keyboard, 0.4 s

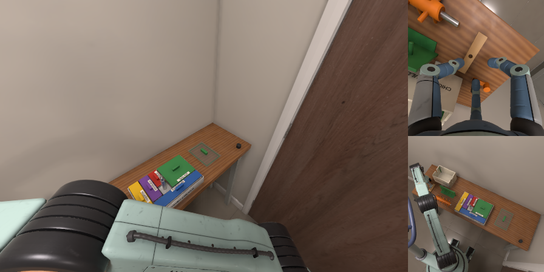R -492 559 32, 4 100 2, -71 4 -70, 50, tips 0 -33 146, 29 16 147, -28 16 146. Base. Head -45 40. Camera 635, 0 65 76, 100 0 0

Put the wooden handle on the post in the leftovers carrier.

> f12
